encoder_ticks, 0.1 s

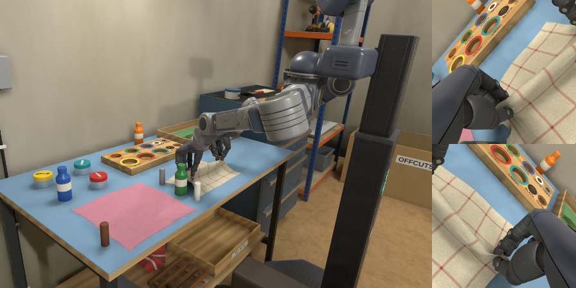R joints -19 51 -66 87 12 -95 70, 390 175 49, 0 0 -100, 97 24 0, 3, tips 15 34 123, 21 47 124, 4 55 124, -12 47 122, -28 49 109. L joints 100 87 -113 116 72 -34 8, 382 351 47, 0 0 -100, -97 24 0, 0, tips 15 -43 125, 20 -56 125, 3 -51 126, -12 -47 122, -27 -49 110. Torso joints 536. Base. Camera -238 1110 501, 54 -78 -33, -81 -59 7
1834,2627,1296,3037,2182,967,2846,3,15,34,123,21,47,124,4,55,124,-12,47,122,-28,49,109,3184,3043,762,3368,2863,1665,2144,0,15,-43,125,20,-56,125,3,-51,126,-12,-47,122,-27,-49,110,536,0,0,2048

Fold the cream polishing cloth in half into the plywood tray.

1833,2630,1298,3039,2183,963,2844,0,16,43,120,20,39,121,4,56,124,-12,48,122,-28,50,109,3184,3046,765,3371,2867,1663,2143,0,17,-58,119,20,-48,123,4,-45,124,-12,-48,122,-27,-49,110,536,0,0,2048
